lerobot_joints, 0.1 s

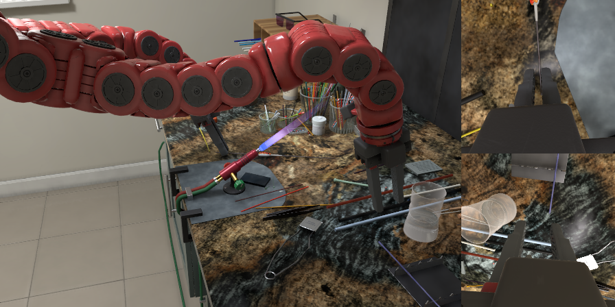R joints 19 23 24 9 20 -33 72, 507 -665 118, 18 -16 -97, -74 63 -24, 30. L joints -46 26 11 0 20 -19 -48, 685 -210 18, 23 -33 -91, -90 -43 -7, 8. Torso joints 790. Camera -214 -796 597, 74 47 -48, 52 -85 -3
{"right_j1.pos": 19.4, "right_j2.pos": 23.4, "right_j3.pos": 24.0, "right_j4.pos": 9.1, "right_j5.pos": 20.0, "right_j6.pos": -32.8, "right_j7.pos": 72.3, "right_grip.pos": 38, "left_j1.pos": -46.2, "left_j2.pos": 26.1, "left_j3.pos": 11.5, "left_j4.pos": -0.4, "left_j5.pos": 19.8, "left_j6.pos": -19.2, "left_j7.pos": -48.4, "left_grip.pos": 10, "t1.pos": 790.3}

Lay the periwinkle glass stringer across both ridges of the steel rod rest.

{"right_j1.pos": 19.4, "right_j2.pos": 23.4, "right_j3.pos": 24.0, "right_j4.pos": 9.1, "right_j5.pos": 20.0, "right_j6.pos": -32.7, "right_j7.pos": 72.2, "right_grip.pos": 38, "left_j1.pos": -46.2, "left_j2.pos": 26.1, "left_j3.pos": 11.5, "left_j4.pos": -0.4, "left_j5.pos": 19.8, "left_j6.pos": -19.2, "left_j7.pos": -48.4, "left_grip.pos": 20, "t1.pos": 790.3}
